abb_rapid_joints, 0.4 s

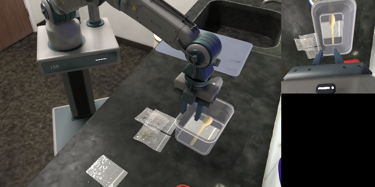R joints -21 55 20 57 -17 70 -89, 643 334 131, 1 0 -100, 80 60 1, 36. Torso joints 545. Camera 1086 46 695, -69 20 -69, 28 96 0
MoveAbsJ [-20.9,54.8,19.7,56.8,-17.1,70.3,-88.7], vmax, fine, tool0;
g_MoveTo 35.9;
Set_torso [545.0];

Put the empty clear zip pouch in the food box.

MoveAbsJ [-10.5,50.6,19.8,67.2,-16.9,64.4,-96.0], vmax, fine, tool0;
